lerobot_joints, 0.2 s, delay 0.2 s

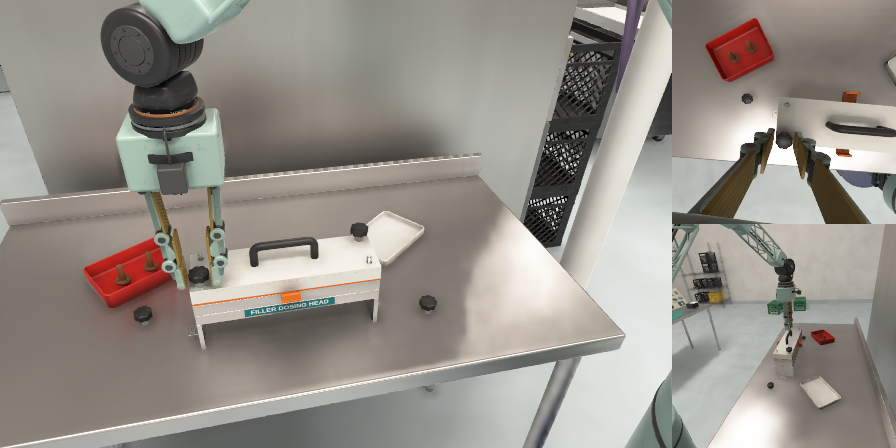R joints 28 35 94 0 51 65, 741 -384 1011, 0 0 -100, -100 7 0, 38. Torso joints 80. Base. Camera 674 234 1505, -19 -80 -57, -97 23 1
{"j1.pos": 28.4, "j2.pos": 35.5, "j3.pos": 93.6, "j4.pos": 0.1, "j5.pos": 50.8, "j6.pos": 65.3, "grip.pos": 21, "t1.pos": 80.3, "forward.pos": 0.0, "left.pos": 0.0, "turn_left.pos": 0.0}

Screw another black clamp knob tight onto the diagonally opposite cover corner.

{"j1.pos": 28.5, "j2.pos": 35.5, "j3.pos": 93.6, "j4.pos": 0.2, "j5.pos": 50.8, "j6.pos": 45.3, "grip.pos": 0, "t1.pos": 80.4, "forward.pos": -0.1, "left.pos": 0.0, "turn_left.pos": 0.0}
